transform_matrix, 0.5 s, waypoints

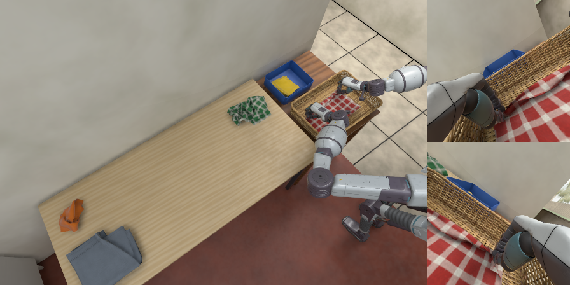R 803 -141 -1, 26 2 -97, 96 6 26, 0, tips 20 48 153, 29 58 153, 5 62 154. L 778 144 -2, 26 2 -97, -96 -6 -26, 0, tips 20 -46 154, 31 -63 155, 7 -62 154. Base. Camera 367 1133 1500, 37 -22 -90, -58 -82 -4
right matrix: -0.066 0.964 0.256 0.803 0.998 0.064 0.018 -0.141 0.001 0.256 -0.967 -0.001; gripper: 0.000; thumb: 0.020 0.048 0.153; index: 0.029 0.058 0.153; middle: 0.005 0.062 0.154
left matrix: 0.064 -0.964 0.260 0.778 -0.998 -0.060 0.021 0.144 -0.005 -0.260 -0.966 -0.002; gripper: 0.000; thumb: 0.020 -0.046 0.154; index: 0.031 -0.063 0.155; middle: 0.007 -0.062 0.154
base: 0.000 0.000 0.000

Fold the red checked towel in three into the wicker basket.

right matrix: -0.066 0.960 0.272 0.807 0.998 0.064 0.018 -0.141 0.000 0.272 -0.962 -0.001; gripper: 0.013; thumb: 0.021 0.038 0.153; index: 0.030 0.077 0.155; middle: 0.006 0.077 0.154
left matrix: 0.063 -0.959 0.276 0.784 -0.998 -0.061 0.017 0.145 0.000 -0.276 -0.961 -0.001; gripper: 0.012; thumb: 0.022 -0.039 0.152; index: 0.030 -0.077 0.154; middle: 0.006 -0.077 0.154
